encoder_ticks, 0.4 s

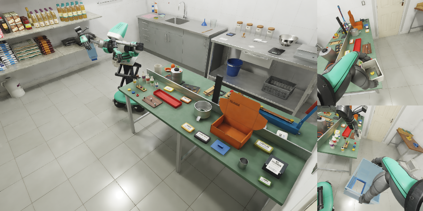R joints 141 42 -86 69 129 -91 3, 511 -144 1248, -21 20 -96, 71 70 0, 96, tips 15 -19 119, 21 112 121, 4 111 124, -12 111 121, -28 103 103. L joints 137 40 -93 85 69 -108 117, 615 255 1169, 41 -10 -91, -24 -97 -1, 60, tips 15 -8 125, 24 -84 125, 5 -84 125, -10 -43 56, -22 -42 51. Torso joints 168. Base. Camera 2223 1377 2076, -72 -29 -63, -35 94 -3
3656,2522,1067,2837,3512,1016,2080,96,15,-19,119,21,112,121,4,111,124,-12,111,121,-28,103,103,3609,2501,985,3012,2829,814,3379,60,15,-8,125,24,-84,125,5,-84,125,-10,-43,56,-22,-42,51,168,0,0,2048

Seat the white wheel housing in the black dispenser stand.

3657,2521,1067,2838,3512,1015,2082,96,12,-17,118,21,106,123,5,104,125,-11,102,123,-29,103,103,3609,2504,986,3015,2830,813,3380,46,17,-33,121,22,-71,124,6,-73,123,-10,-43,56,-22,-42,51,168,-54,51,2042
